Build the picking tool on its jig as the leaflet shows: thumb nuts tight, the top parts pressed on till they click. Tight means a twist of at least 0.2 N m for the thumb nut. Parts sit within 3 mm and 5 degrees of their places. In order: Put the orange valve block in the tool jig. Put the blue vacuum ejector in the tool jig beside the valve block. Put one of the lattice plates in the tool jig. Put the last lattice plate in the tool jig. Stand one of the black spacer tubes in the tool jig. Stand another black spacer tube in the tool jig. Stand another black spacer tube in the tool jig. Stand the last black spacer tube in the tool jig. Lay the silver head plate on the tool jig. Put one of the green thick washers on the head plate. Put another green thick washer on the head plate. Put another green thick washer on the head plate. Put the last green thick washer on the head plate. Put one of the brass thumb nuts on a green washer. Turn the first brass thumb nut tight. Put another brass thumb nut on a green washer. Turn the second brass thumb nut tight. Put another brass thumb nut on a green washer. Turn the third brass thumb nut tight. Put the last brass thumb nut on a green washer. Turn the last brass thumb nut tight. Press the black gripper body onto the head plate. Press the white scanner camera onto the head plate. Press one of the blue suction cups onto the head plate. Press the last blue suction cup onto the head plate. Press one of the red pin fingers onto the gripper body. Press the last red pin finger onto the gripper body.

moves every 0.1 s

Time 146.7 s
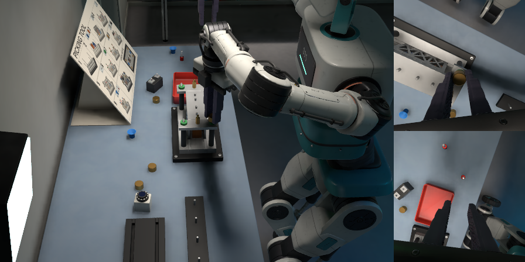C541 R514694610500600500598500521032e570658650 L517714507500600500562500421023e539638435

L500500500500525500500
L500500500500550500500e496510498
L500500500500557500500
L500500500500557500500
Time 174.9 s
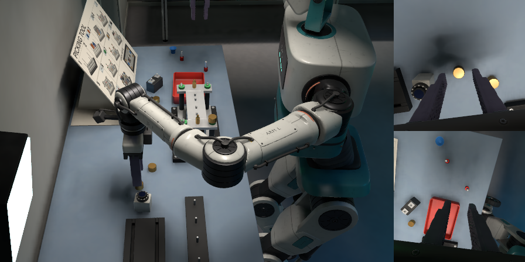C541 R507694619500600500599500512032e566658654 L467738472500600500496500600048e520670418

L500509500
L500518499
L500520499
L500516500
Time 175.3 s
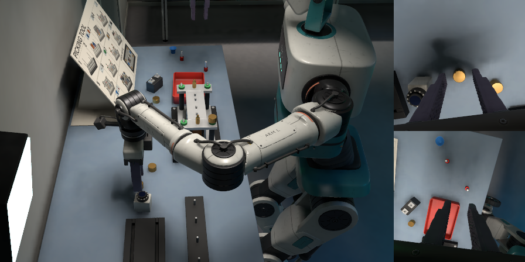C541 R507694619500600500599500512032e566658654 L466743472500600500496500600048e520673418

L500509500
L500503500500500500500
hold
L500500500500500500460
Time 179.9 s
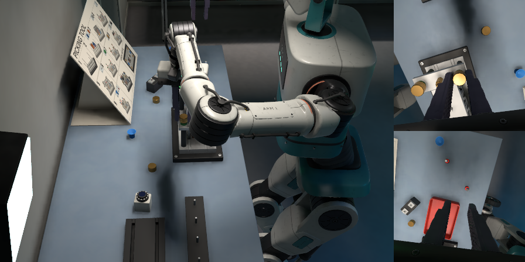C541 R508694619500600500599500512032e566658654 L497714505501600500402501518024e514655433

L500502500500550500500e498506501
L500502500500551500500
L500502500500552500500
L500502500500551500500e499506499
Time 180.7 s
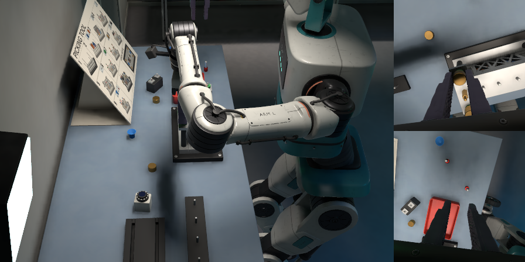C541 R507694619500600500599500512032e566658654 L497714505500600500516500599024e512660433

L500502500500551500500
L500502499500552500500
L500501499500552500500e499506501
L500502499500547499510
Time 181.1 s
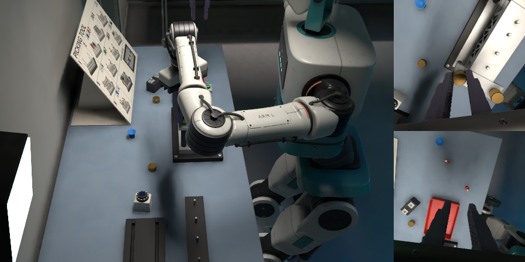C541 R507694619500600500599500512032e566658654 L497714506500600500581500559024e512663434

L500502499500529500500
L500502499500510500500
hold
L500500500500496500500
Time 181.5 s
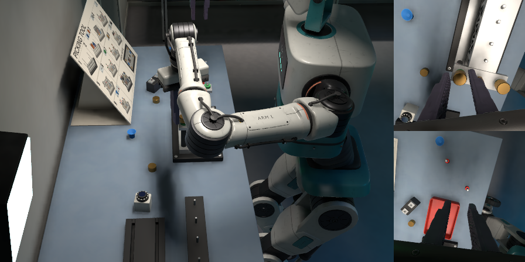C541 R507694619500600500599500512032e566658654 L497715505500600500590500544034e512664434

L500499500500475500500e501495499
L500499500500453500500
L500500500500444500500e502492498
L500500500500442500500
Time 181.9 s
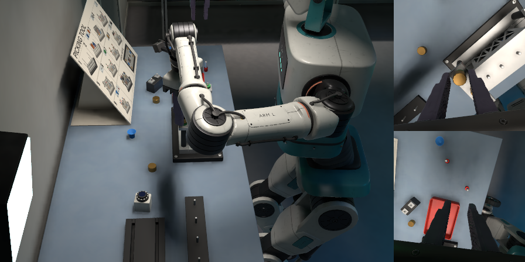C541 R507694619500600500599500512032e566658654 L497714505500600500549500587034e512661433

L500499500500442500500
L500500500500442500500
L500500500500442500500e502491499
L500500500500442500500
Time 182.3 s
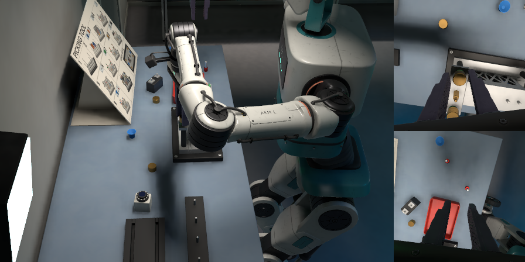C541 R507694619500600500599500513032e566658654 L497714505500600500453500588034e513659433

L500500500500442500500
L500500500500442500500e502493499
L500500500500442500500
L500500500500442500500
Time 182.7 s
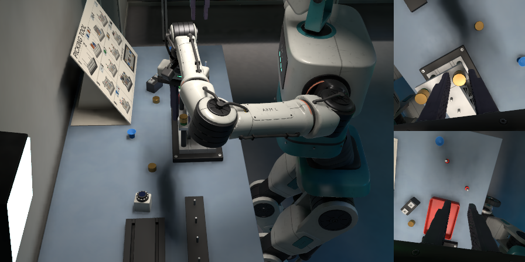C541 R507694619500600500599500512032e566658654 L497714505500600500404500529034e514656432

L500500500500442500500e502492500
L500500500500442500500
L500500500500442500500e503490500
L500500500500442500500
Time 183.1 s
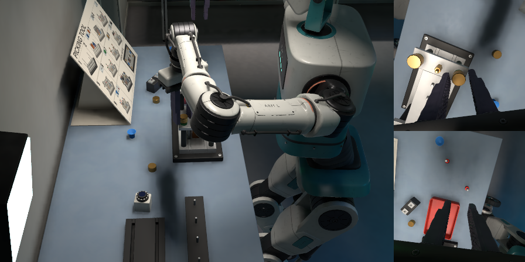C541 R507694619500600500599500512032e566658654 L497714505500600500424499435034e515652432

L500500500500442500500
L500500501500442500500e503490500
L500500500501442500500
L500499500501442500500
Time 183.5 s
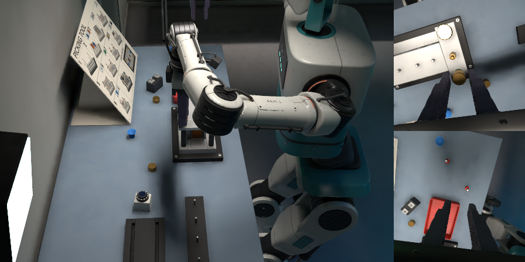C541 R507694619500600500599500512032e566658654 L497714505500600500504500400034e516648433

L500500500500442499500e504489501
L500500500500446499466
L500500500500467500500
L500500500500489500500
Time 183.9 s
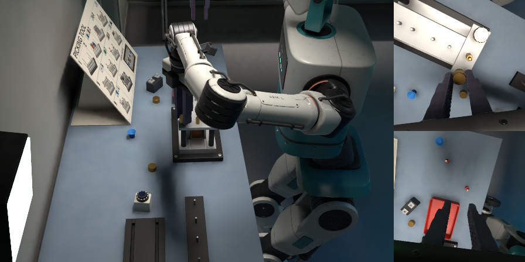C541 R507694619500600500599500512032e566658654 L497714505500600500561500421024e517644433

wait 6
L501500501
hold
hold
L501500501500525500500
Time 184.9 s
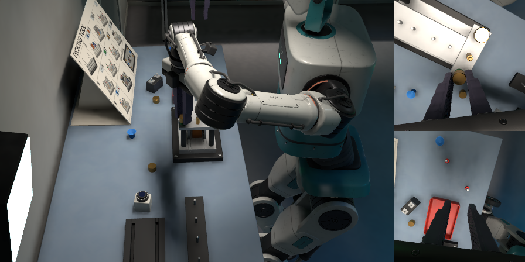C541 R507694619500600500599500512032e566658654 L497714505500600500558500419024e517644433

L501500501500550500500e497508499
L501500501500558500500
L501500501500558500500
L501500500500559500500e497509499
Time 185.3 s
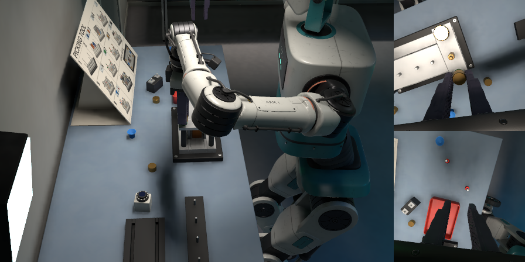C541 R507694619500600500599500512032e566658654 L497714505500600500475500403024e516649433

L501500500500559499500
L501500500500558499500
L501500500500558500500e498508499
L501500500500558500500
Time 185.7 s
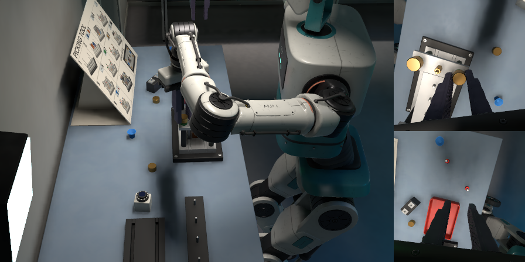C541 R507694619500600500599500512032e566658654 L497714506500600500408500460024e515652433

L500500500500558499500
L500500500500558499500e498507500
L500500500500558500500
L500500499500558500500
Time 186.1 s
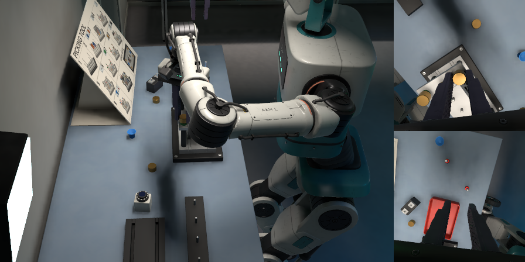C541 R507694619500600500599500512032e566658654 L497714506500600500411500546024e514656433

L500500499500558500500e499506499
L500500500500558500500
L500500500500558500500
L499500500500558500500e499505500
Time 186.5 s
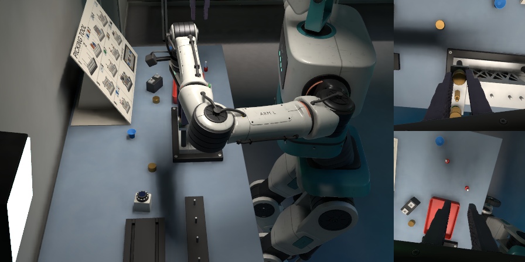C541 R507694619500600500599500512032e566658654 L497714505500600500481500598024e513659433

L499500500500558500500
L499500500500558500500
L499500500500559500500
L499500500500558500500e499504501
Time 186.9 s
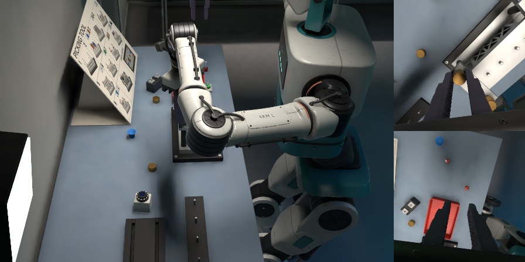C541 R507694619500600500599500512032e566658654 L497714505500600500565500576024e512663433

L499500501500554500510
L500500501500533500500
L500500501500511500500
hold
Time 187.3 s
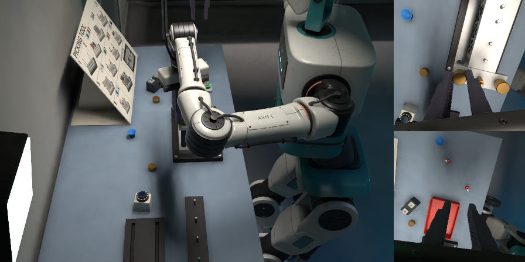C541 R507694619500600500599500512032e566658654 L497715505500600500590500544024e512664434

hold
L500500500
L500500500500496500500
L500500500500475500500
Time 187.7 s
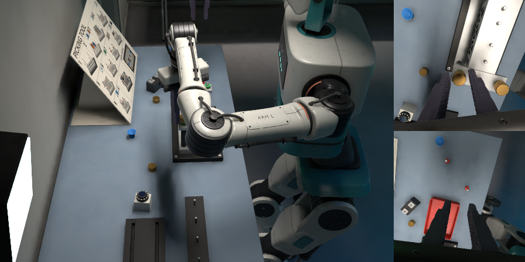C541 R507694619500600500599500512032e566658654 L497714506500600500589500546034e512664434

L500500500500453500500e501494500
L500500500500444500500
L500499500500442500500
L500500500500442500500e502492498
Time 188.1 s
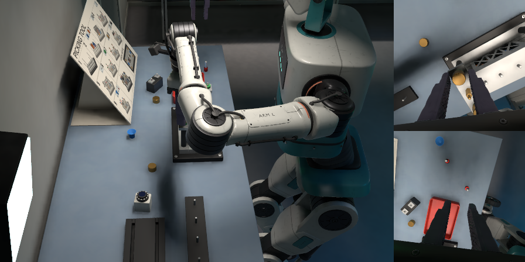C541 R507694619500600500599500512032e566658654 L497714506500600500518500598034e512662433

L500500499500442500500
L500500500500442500500
L500500500500442500500e502492499
L500500500500442500500
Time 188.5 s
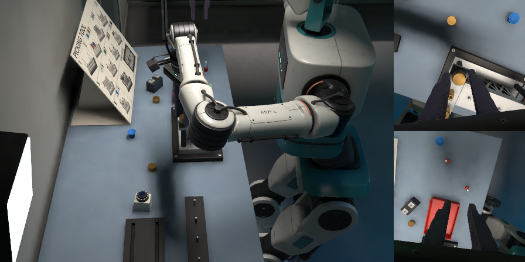C541 R507694619500600500599500512032e566658654 L497714506500600500443500582034e513658433

L500500500500442500500
L500500500500442500500e502491500
L500500500500442500500
L500500500500442500500
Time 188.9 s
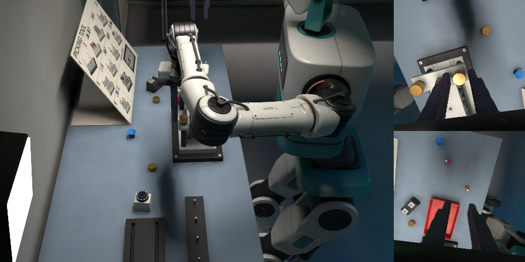C541 R507694619500600500599500512032e566658654 L497714506499600500400499496034e514655433

L500500500500442499500
L500500500500442499500e503490500
L500500500500442500500
L500499500500442500500
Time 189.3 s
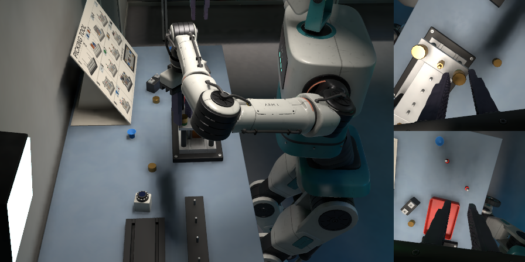C541 R507694619500600500599500512032e566658654 L497714505500600500441500420034e515651433

L500499500500442500500e503490500
L500500500500442500500
L501500500500442500500
L500500500500442500500e504489501
